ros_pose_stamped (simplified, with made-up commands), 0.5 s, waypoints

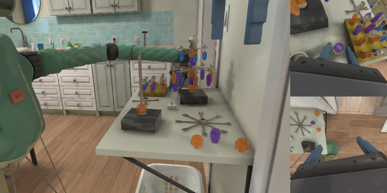R 731 -446 326, 0 0 -100, 0 -100 0, 110. L 806 278 23, -44 -57 -69, -79 61 0, 47. Base. Camera 552 -799 345, 8 94 -32, 99 -9 -4
right_pose: {position: {x: 0.7312, y: -0.4464, z: 0.3259}, orientation: {x: -1.000, y: 0.000, z: 0.001, w: 0.000}}
right_gripper: {position: 0.1100}
left_pose: {position: {x: 0.8057, y: 0.2783, z: 0.0227}, orientation: {x: 0.407, y: -0.825, z: 0.174, w: 0.351}}
left_gripper: {position: 0.0465}
base: {forward: 0.0000, left: 0.0000, turn_left: 0.000}

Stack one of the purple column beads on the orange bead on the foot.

right_pose: {position: {x: 0.7309, y: -0.4464, z: 0.3260}, orientation: {x: -1.000, y: 0.000, z: 0.000, w: 0.000}}
left_pose: {position: {x: 0.8053, y: 0.2781, z: 0.0222}, orientation: {x: 0.407, y: -0.826, z: 0.175, w: 0.348}}
left_gripper: {position: 0.0245}
base: {forward: -0.0001, left: -0.0002, turn_left: 0.000}
